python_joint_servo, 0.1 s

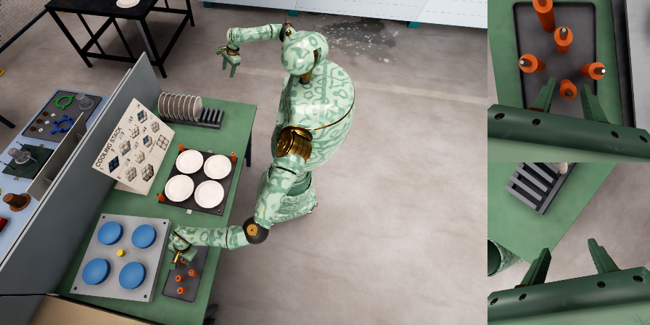R joints 67 71 -56 112 112 -101 18, 473 -356 219, 24 12 -96, 76 -64 11, 63. L joints 37 69 -42 69 79 -80 97, 437 654 42, 9 33 -94, 96 -27 0, 42. Torso joints 337. Base. Camera 133 708 1127, 12 -47 -87, -98 -21 -2
right.servo_j([1.174, 1.243, -0.969, 1.952, 1.954, -1.765, 0.317])
right.gripper.move(0.063)
left.servo_j([0.638, 1.201, -0.725, 1.205, 1.374, -1.399, 1.701])
left.gripper.move(0.042)
torso.move(0.337)
base.move(0.000, 0.000, 0.000)

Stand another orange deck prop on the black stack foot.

left.servo_j([0.637, 1.195, -0.726, 1.198, 1.367, -1.393, 1.698])
